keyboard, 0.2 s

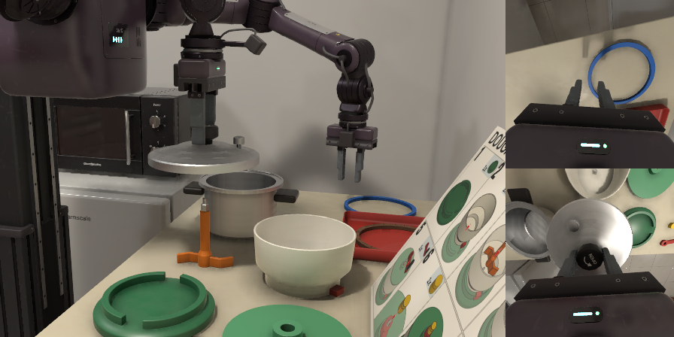R -78 132 794, 0 100 0, -19 0 -98, 47. L 239 286 1147, 1 100 0, 87 0 -49, 30. Base. Camera 357, 0 23 97, 100 -2 0

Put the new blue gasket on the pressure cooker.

R> x10 L> f7 w1
